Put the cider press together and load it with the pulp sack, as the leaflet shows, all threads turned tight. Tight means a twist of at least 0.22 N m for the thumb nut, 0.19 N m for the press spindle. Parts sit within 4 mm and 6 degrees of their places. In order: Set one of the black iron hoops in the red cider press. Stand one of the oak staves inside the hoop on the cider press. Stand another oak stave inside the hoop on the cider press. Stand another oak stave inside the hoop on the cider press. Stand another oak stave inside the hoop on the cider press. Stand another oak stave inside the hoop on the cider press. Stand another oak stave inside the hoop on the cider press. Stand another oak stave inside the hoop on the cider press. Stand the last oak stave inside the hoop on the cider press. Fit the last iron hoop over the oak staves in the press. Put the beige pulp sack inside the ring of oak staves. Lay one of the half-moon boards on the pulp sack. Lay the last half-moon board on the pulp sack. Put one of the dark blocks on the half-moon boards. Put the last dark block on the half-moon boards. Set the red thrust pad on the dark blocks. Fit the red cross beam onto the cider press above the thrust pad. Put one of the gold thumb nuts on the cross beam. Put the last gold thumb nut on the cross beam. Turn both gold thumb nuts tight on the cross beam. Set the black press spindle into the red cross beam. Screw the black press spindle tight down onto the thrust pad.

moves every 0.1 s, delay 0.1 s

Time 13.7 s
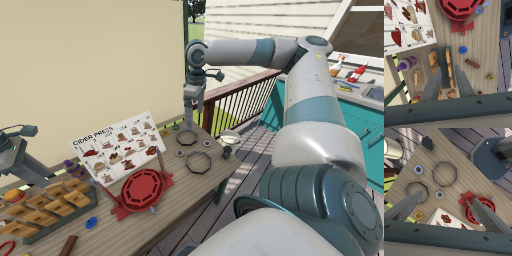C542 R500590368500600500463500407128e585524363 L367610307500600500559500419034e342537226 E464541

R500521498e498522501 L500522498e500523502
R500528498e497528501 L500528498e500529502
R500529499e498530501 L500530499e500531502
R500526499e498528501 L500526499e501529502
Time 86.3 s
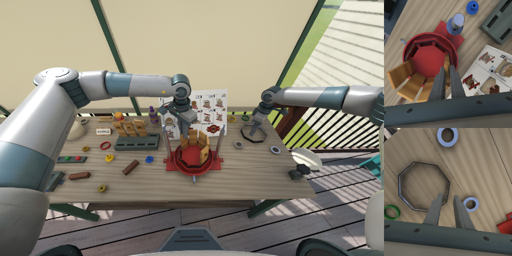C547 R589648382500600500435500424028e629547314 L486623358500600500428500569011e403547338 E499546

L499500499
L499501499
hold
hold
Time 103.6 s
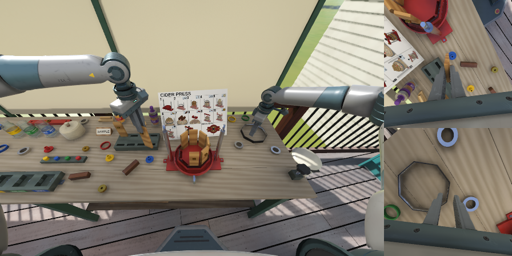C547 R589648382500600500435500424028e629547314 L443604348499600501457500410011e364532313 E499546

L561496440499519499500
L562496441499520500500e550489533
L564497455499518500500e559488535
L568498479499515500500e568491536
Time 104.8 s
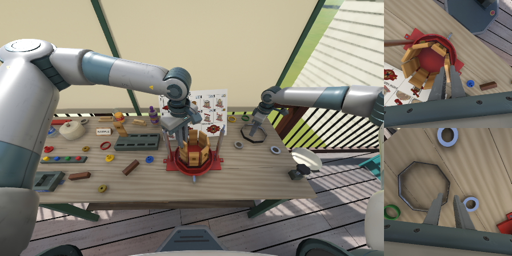C547 R589648382500600500435500424028e629547314 L486609333500600500430500428011e402530335 E499546

hold
hold
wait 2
L498499499
L497499499
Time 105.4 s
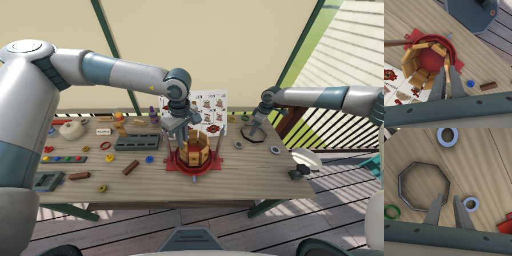C547 R589648382500600500435500424028e629547314 L486609334500600500430500428011e402530335 E499546

hold
hold
hold
hold
L499505499
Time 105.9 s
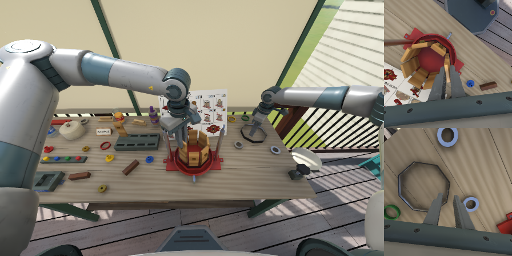C547 R589648382500600500435500424028e629547314 L485609334500600500430500428011e401530335 E499546

L500511499
L500520499
L500525499
L499528498
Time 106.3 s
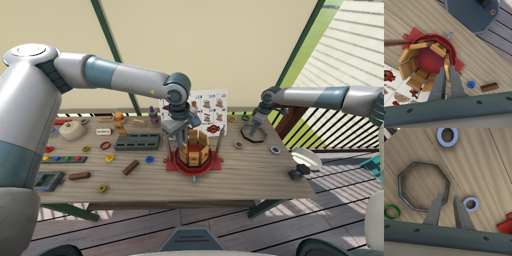C547 R589648382500600500435500424028e629547314 L486613334500600500430500428011e402532335 E499546

L499528498501499500500
L499524499
L499518499
L499510499500500500500
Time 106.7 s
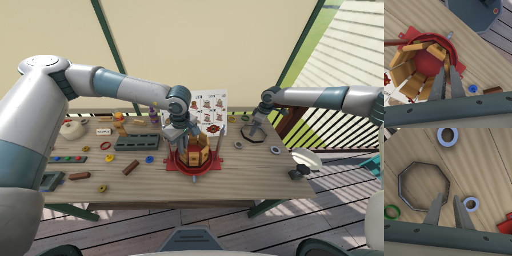C547 R589648382500600500435500424028e629547314 L486622333500600500431500428011e402539337 E499546

hold
hold
hold
L499499499
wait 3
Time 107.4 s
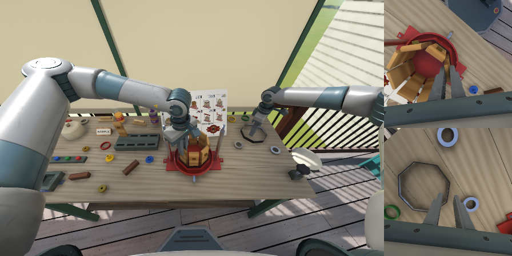C547 R589648382500600500435500424028e629547314 L486624334500600500431500428011e403540337 E499546

L499500499500500500515
hold
L499501499
hold
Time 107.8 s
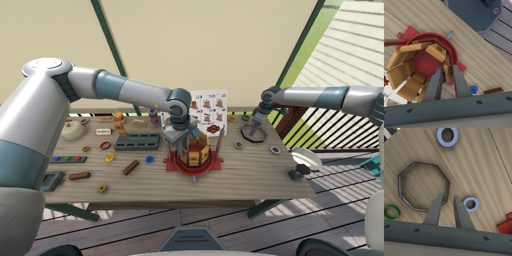C547 R589648382500600500435500424028e629547314 L486624334500600500431500428026e403540337 E499546

hold
hold
L499496499
L499487498
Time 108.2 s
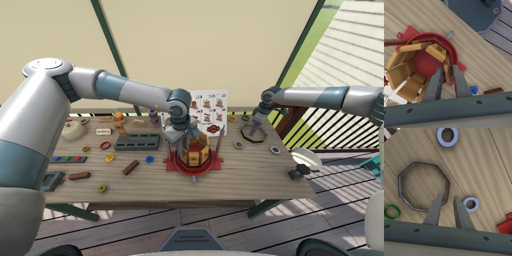C547 R589648382500600500435500424028e629547314 L486624334500600500431500428026e403541337 E499546

L499473499
L499453499
L494441494500499500500
L481442484500495500500e479462485
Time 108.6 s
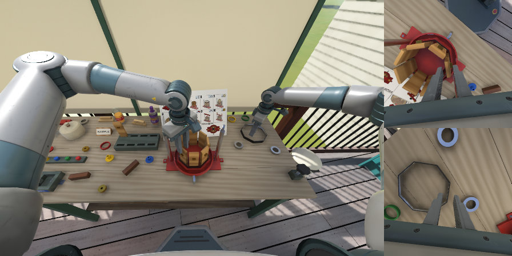C547 R589648382500600500435500424028e629547314 L486615334500600500431500428026e402536336 E499546

L465456473500491500500e464469479
L448478466500486500500
L437497470500484500503
L430509488499483500500
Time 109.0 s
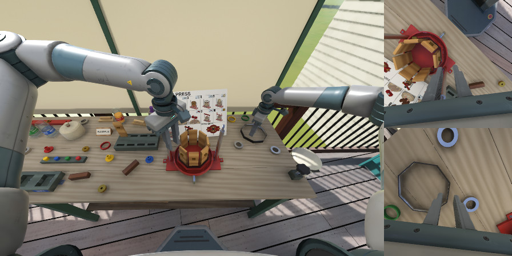C547 R589648382500600500435500424028e629547314 L474602326500600501438501421027e392526330 E499546

L429514510499483500500e433518462
L431515530499484500500e439520461
L435514543500486500500e450518464
L437514549500487501500
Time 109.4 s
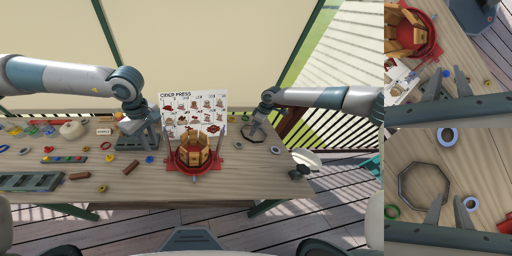C547 R589648382500600500435500424028e629547314 L453606330501600500454500411029e371530319 E499546

L438513551500487501503
L437513551501487501500
L437513552501487501500
L437513552501487501500
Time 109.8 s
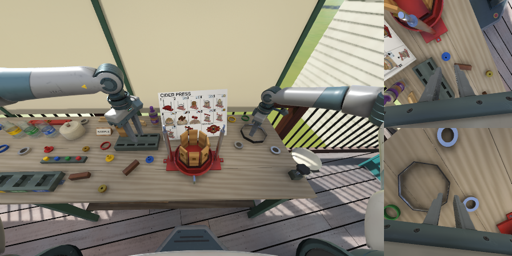C547 R589648382500600500435500424028e629547314 L433611346501600499467500405032e359536309 E499546

L438513552501487501500e489510489
L438512552501487501500
L439512552501487501500
L439512553501487500500
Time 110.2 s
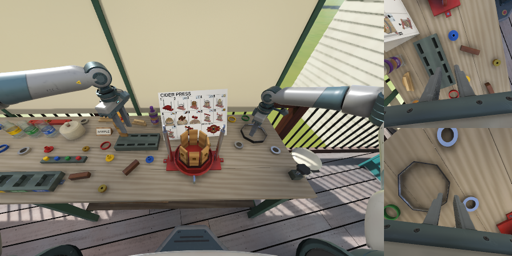C547 R589648382500600500435500424028e630547314 L413615363500600499481499402032e354540303 E499546

L441512551501487500500
L446511546501488501500
L455509538501490501503
L467506529501493501500
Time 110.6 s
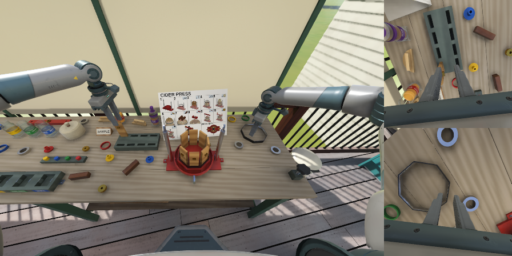C547 R589648382500600500435500424028e630547314 L395619379501600499496499400032e354543304 E499546

L480503519
L490501510501498501500
hold
hold
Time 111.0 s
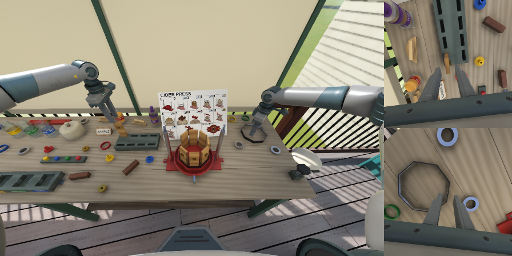C547 R589648382500600500435500424028e630547314 L388620385500600499501499400035e356545306 E499546

hold
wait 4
L502498499
hold
hold
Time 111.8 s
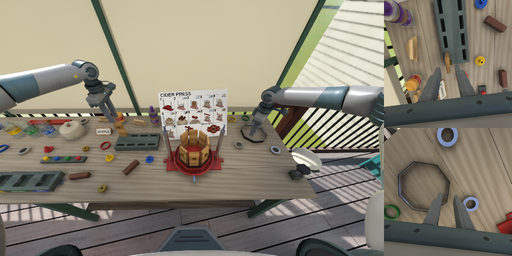C547 R589648382500600500435500424028e630547314 L388620386500600500501500400035e356545307 E499546

L501499499
hold
hold
L501506499
L501513498e503505504
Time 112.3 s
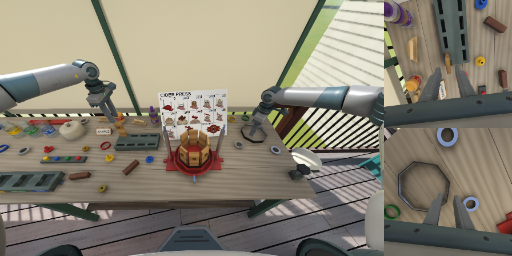C547 R589648382500600500435500424028e630547314 L388620386500600500501500400035e356545307 E499546

L501522498e503508504
L500526499e504510505
L500526499
L500521499
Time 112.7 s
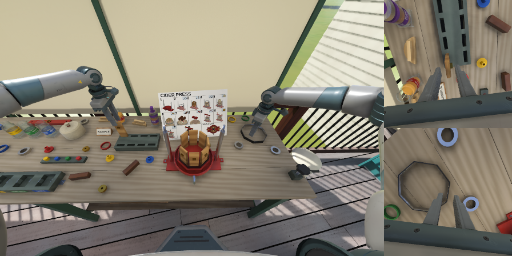C547 R589648382500600500435500424028e630547314 L388626386500600500501500400035e356547307 E499546

L500512499
hold
hold
hold
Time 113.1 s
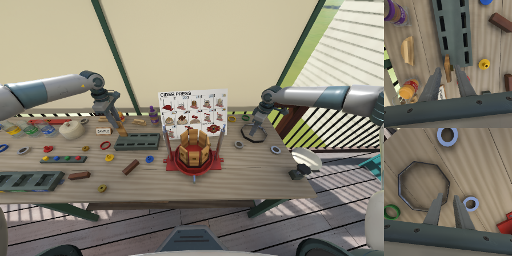C547 R589647382500600500435500424028e630547314 L388631386500600500501500400035e356548308 E499546

hold
L500499499501500500465
hold
hold
L500499499500500500500
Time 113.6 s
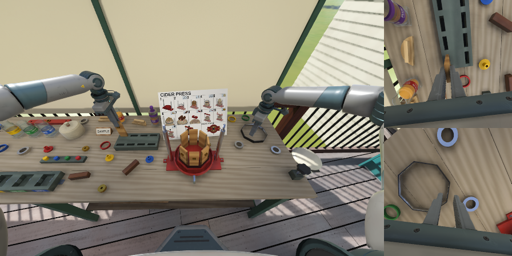C547 R589647382500600500435500424028e630547314 L388631386500600500501500400011e356548307 E499546

L501493499
L501483499
L501465499
L501444498
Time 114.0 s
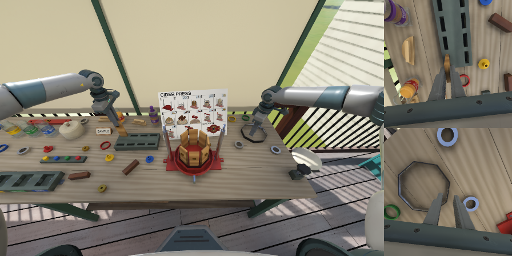C547 R589647382500600500435500424028e630547314 L388629386500600500501500400011e356548307 E499546

L508430495500503500500
L521426489500510500500e504467500
L537431482500518500500
L552440477500525500500
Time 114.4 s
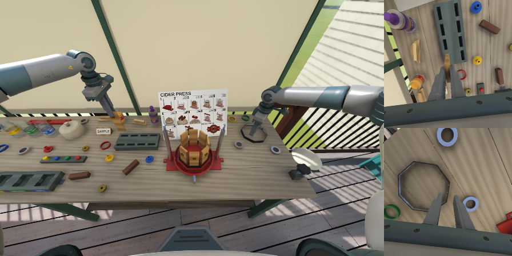C547 R589647382500600500435500424028e630547314 L392608384500600501495501400011e356540306 E499546

L562448472499530500500
L567453470499532500500
L569454470499533500500e521476515
L569454470499533500500e524474516
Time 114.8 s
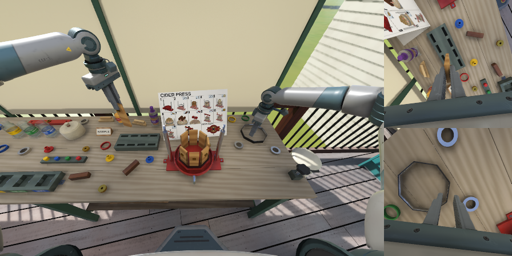C547 R589648382500600500435500424028e629547314 L411592376500600501464501407011e358532307 E499546

L569454469499533500500e528473518
L569454469500533500500e531473519
L568455469500533500500e535473520
L568455469500533500500e538473520
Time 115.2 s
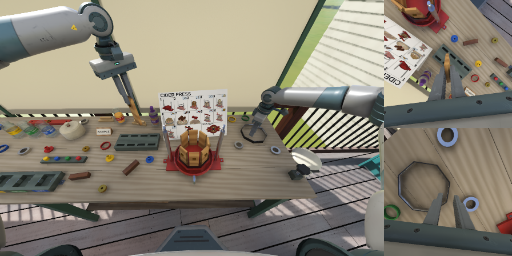C547 R589648382500600500435500424028e629547314 L433577366500600501433500426011e366523312 E499546

L568455469499533500500e542472520
L568454469499533499500e546472520
L568454469499533499500e549472519
L568454469499533499500e552473518
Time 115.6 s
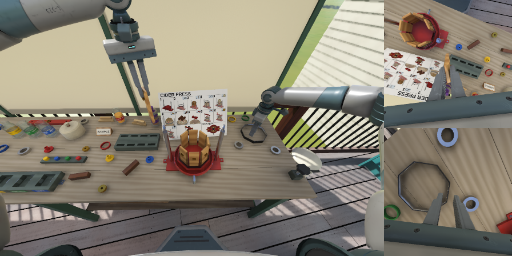C547 R589648382500600500435500424028e629547314 L452565358499600501412500452011e379513318 E499546

L565464470500532500500e552478517
L561482472500530500500e549488518
L549510478500524500500e536503518
L530542486e518521518
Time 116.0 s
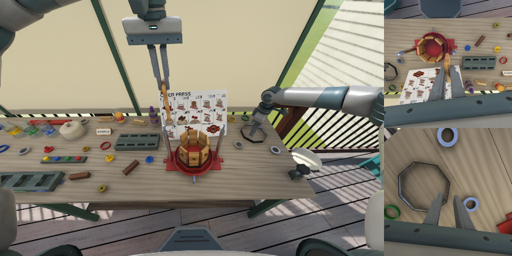C547 R589648382500600500435500424028e629547314 L475553348499600501401499489011e395505323 E499546

L512567493500507499500e502536517
L501581497e493545516
L498585499e492550516
L499585498e495550515
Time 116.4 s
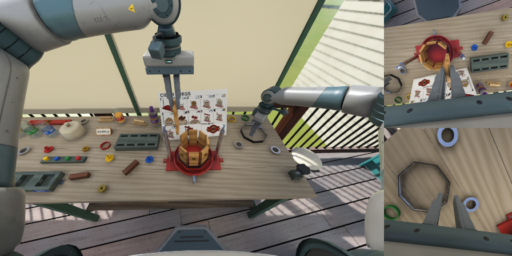C547 R589648382500600500435500424028e629547314 L481573346500600500400500499011e398513328 E499546

L500582498e496548513
L500576498
L499562499
L499545499
